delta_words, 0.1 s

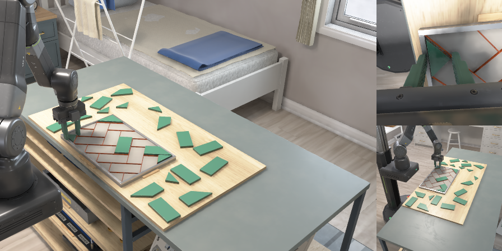R -406 927 1437, 0 100 0, 74 0 68, 39. Base. Camera 970, 2 52 85, 100 -3 0

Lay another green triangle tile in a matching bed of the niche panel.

R up 12 away 1 open 7 B500500500
